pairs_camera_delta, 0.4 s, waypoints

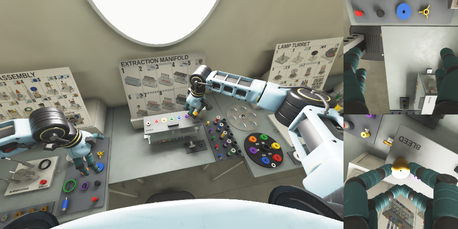R 111 -16 678, 0 57 82, -81 48 -34, 17, tips 17 -17 130, 19 17 131, -19 5 126, -19 -5 126. L -297 151 501, 0 57 82, -19 -81 56, 112, tips 19 66 131, 19 -66 131, -19 -66 131, -19 66 131. Base. Head -5 55. Camera 717, 0 -57 -82

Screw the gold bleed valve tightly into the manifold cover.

R: position x=-1 y=+1 z=-1 rotation rx=+0.1 ry=-3.1 rz=-4.5 grip=-15 thumb thumb_x=+2 thumb_y=+28 thumb_z=-15 index index_x=+0 index_y=-39 index_z=-26 middle middle_x=+0 middle_y=-27 middle_z=-19 ring ring_x=+0 ring_y=+26 ring_z=-19 | L: position x=+0 y=+0 z=+0 rotation rx=+0.0 ry=-0.1 rz=+0.0 thumb thumb_x=+0 thumb_y=+0 thumb_z=+0 index index_x=+0 index_y=+0 index_z=+1 middle middle_x=+0 middle_y=+0 middle_z=+1 ring ring_x=+0 ring_y=+0 ring_z=+0 | base forward=+0 left=+0 turn_left=+0.0 | head pan=-0.2 tilt=-0.1
